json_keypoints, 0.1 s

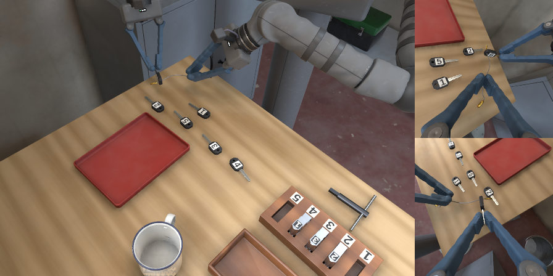R 390 -343 962, 44 37 -82, 64 -77 0, 1. L 387 -235 964, 17 -70 -69, -81 -50 30, 0. Camera 1046 7 1586, -59 -18 -78, -32 95 3
{"right": {"points": [336.7, -387.3, 1060.2, 382.9, -334.5, 962.3, 396.4, -350.6, 962.2]}, "left": {"points": [365.7, -150.9, 1047.5, 378.5, -239.8, 967.2, 394.7, -229.7, 961.2]}}

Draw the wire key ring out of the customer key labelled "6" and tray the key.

{"right": {"points": [337.2, -386.5, 1060.9, 383.3, -334.8, 962.4, 396.2, -350.1, 962.4]}, "left": {"points": [347.3, -117.9, 1054.8, 356.6, -204.5, 971.6, 372.9, -194.4, 965.4]}}
